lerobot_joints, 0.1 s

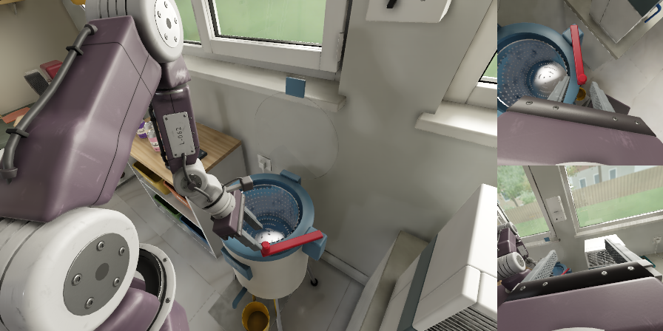R joints 28 9 125 76 94 45, 373 -68 1351, 25 96 -13, 97 -26 0, 110. L joints 99 56 138 123 30 -29, 130 444 899, 41 12 -90, 28 -96 0, 48. Torso joints 791. Camera 277 175 1438, -33 65 -68, 93 34 -12
{"right_j1.pos": 28.1, "right_j2.pos": 8.8, "right_j3.pos": 125.4, "right_j4.pos": 75.6, "right_j5.pos": 94.4, "right_j6.pos": 44.6, "right_grip.pos": 100, "left_j1.pos": 99.2, "left_j2.pos": 56.3, "left_j3.pos": 137.7, "left_j4.pos": 122.5, "left_j5.pos": 30.1, "left_j6.pos": -28.9, "left_grip.pos": 44, "t1.pos": 790.5}

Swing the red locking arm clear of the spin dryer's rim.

{"right_j1.pos": 28.1, "right_j2.pos": 8.8, "right_j3.pos": 125.4, "right_j4.pos": 75.6, "right_j5.pos": 94.4, "right_j6.pos": 44.6, "right_grip.pos": 100, "left_j1.pos": 99.2, "left_j2.pos": 56.4, "left_j3.pos": 137.4, "left_j4.pos": 121.7, "left_j5.pos": 29.8, "left_j6.pos": -28.4, "left_grip.pos": 44, "t1.pos": 790.5}
